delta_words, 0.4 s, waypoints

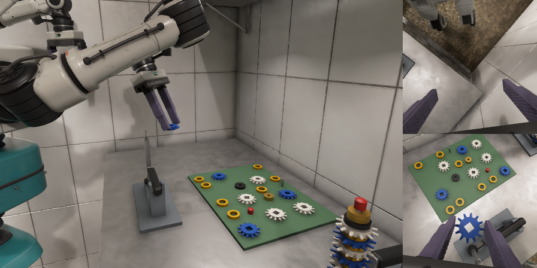R -96 191 754, 40 91 -14, -35 1 -94, 56. L -473 72 937, 0 100 0, -92 0 39, 128. Base. Camera 1272, 0 29 96, 100 1 0

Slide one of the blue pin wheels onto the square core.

R left 70 up 11 near 6 cw 5 close 4 L right 0 tipaway 0 B500500500
